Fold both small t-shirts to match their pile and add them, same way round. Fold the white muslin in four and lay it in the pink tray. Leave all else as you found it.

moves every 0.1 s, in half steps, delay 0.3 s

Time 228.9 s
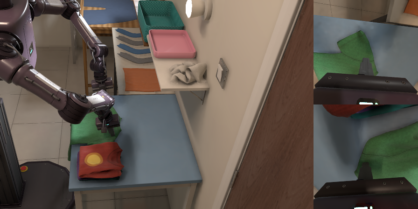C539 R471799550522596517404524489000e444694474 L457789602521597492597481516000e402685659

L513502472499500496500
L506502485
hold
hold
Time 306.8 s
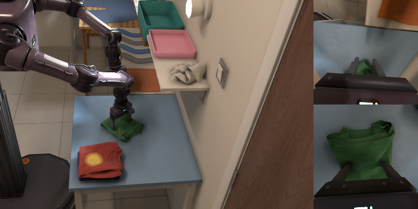C539 R479798567501600500426500432096e445690513 L472775614519596480597484518041e403686672

R493500493500512500500
R489500490500524500500
R487500490500528500500
R487502492502528500500
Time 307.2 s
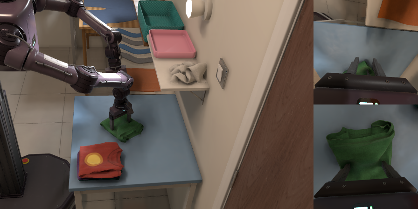C539 R479798567501600500425500434096e445690513 L473776614519596480597484518041e403686672

R489500492502528500500
R489500490500528500500
R489502490500528500500
R487502492500528500500
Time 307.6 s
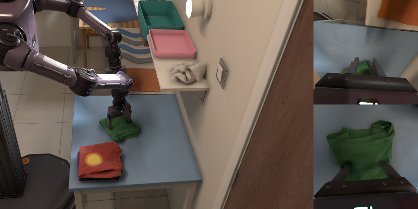C539 R477798566500600500413501450096e444692509 L472775614519596480597484518041e403686672

R489500490500528500500
R489500490500528500500
R489500492500528500500
R489500492500528500500
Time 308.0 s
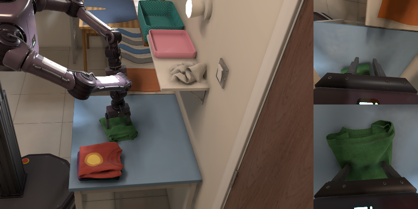C539 R475798565500600500405501469096e443694507 L473775614519596480597484518041e403686672

R491500491500528500500
R489500492500528500500
R489500492500528500500
R489502492500528500500
